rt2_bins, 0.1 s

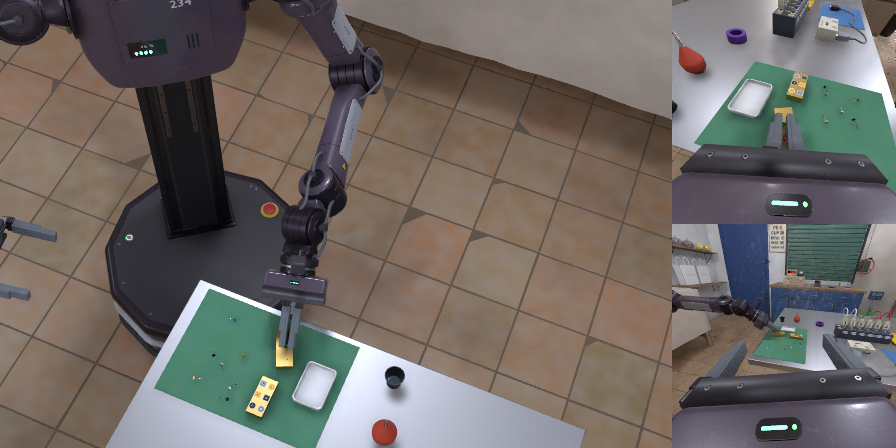R 432 -280 218, 42 90 -10, 90 -41 12, 110. L 579 104 36, 77 -33 -54, -39 -92 1, 5. Camera 1293 -17 1598, -51 14 -85, 24 97 2

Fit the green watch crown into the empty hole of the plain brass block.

0 128 128 128 128 128 128 0 128 128 130 128 128 128 242
